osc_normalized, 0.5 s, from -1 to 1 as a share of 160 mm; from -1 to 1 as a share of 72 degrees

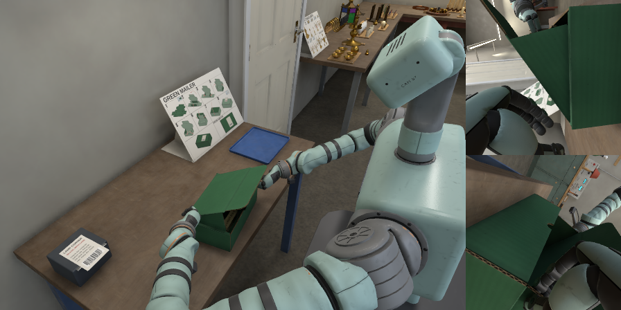R 454 -164 98, 94 19 -30, -16 98 9, 0, tips 13 24 103, 17 33 102, 4 34 103. L 535 104 118, 73 -26 -64, 13 96 -25, 22, tips 13 -22 104, 18 -56 106, 4 -57 105. Base. Camera 105 578 804, 39 -71 -58, -88 -48 0

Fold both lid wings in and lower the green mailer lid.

[0.000, -0.005, 0.000, 0.000, 0.000, 0.000, 1.00, 0.000, 0.000, 0.000, 0.000, 0.000, 0.000, 0.000, 0.000, 0.000, 0.404, -0.449, -0.233, -0.013, 0.067, -0.036, 0.46, 0.000, 0.000, 0.000, 0.000, 0.000, 0.000, 0.000, 0.000, 0.000, 0.000, 0.000, 0.000]
